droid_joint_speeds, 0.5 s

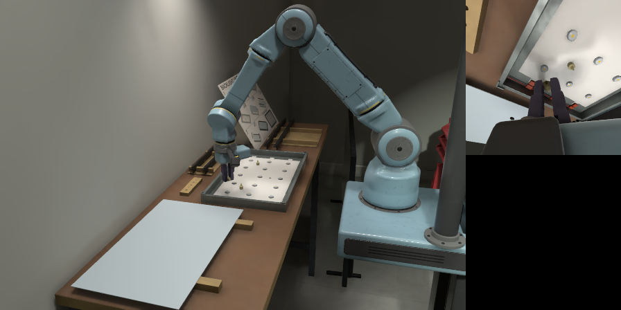R joints -8 36 -5 111 -5 37 31, 536 32 60, 1 -1 -100, -66 -75 0, 11. Torso joints 529. Base. Camera 136 1161 583, 30 -89 -35, -95 -30 -3

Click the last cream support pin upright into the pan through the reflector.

[0.14, -0.19, -0.30, 0.53, 0.50, -0.34, 0.62, 0.88, 0.000, 0.000, 0.000, 0.000]
